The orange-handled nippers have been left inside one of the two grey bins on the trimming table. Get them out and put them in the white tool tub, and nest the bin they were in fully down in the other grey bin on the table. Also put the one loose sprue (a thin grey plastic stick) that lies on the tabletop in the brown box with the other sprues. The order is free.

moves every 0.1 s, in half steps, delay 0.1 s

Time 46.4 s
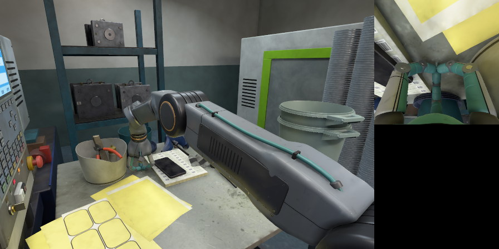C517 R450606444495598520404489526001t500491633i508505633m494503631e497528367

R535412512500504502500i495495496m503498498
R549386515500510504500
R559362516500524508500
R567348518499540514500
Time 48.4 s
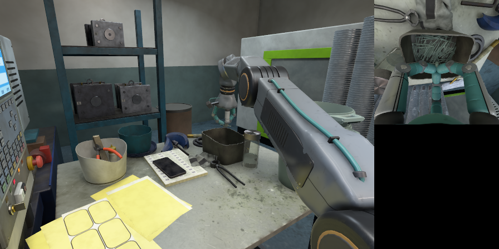C517 R540570469498598518500482598000t500491633i507505633m494503631e546516380

R501614512
R501600510
R498580508
R498560506
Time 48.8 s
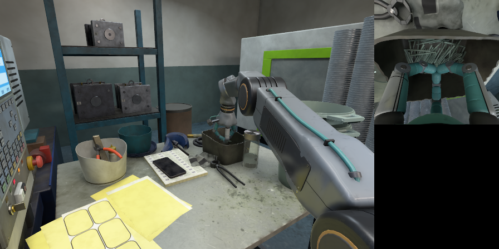C517 R542589472499598518502482598000t500491633i507505633m494503631e546522382

R498536504
hold
hold
hold
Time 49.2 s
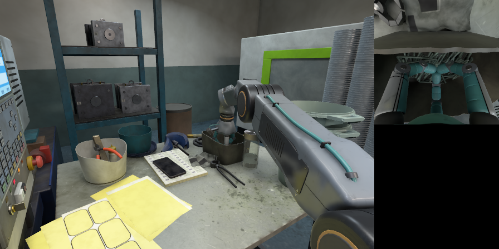C517 R541597473499598518501482598000t500491633i507505633m494503631e546527383

hold
R502494498t500502498i498498498m502499499
R502488496t500499500i499500500m501500500
R502472496t500498500i502501500m498501500
R502454494t500496500i504502500m496502500
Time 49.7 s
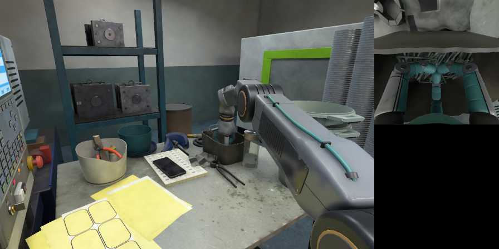C517 R541597473499598518501482598001t500490633i508505634m494503631e546526383

R501422490t500489500i511506499m489507500
R501392486t500487500i512507499m487508501
R501370484
R501364482
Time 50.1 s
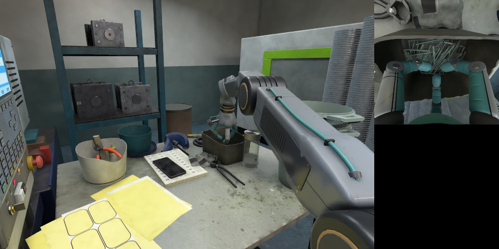C517 R542585471499598518501482598025t500478633i517510633m483509631e546521382

R501382484t500499499i502501500
R501408486
R501444490
hold
